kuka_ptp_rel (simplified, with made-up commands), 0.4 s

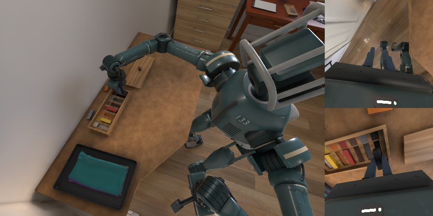R joints 85 56 -80 81 -94 96 -118, 518 -374 75, 0 0 -100, -62 -78 0, 17. L joints 115 58 -94 121 -69 98 -126, 360 222 181, 0 0 -100, -18 -98 0, 24. Torso joints 291. Base. Camera 491 174 808, -20 -44 -88, -94 33 5

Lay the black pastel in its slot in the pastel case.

R: PTP_REL {A1 -3.05, A2 -0.50, A3 -0.89, A4 -1.50, A5 -1.35, A6 -3.64, A7 -1.19}
R: GRIP(15.0)
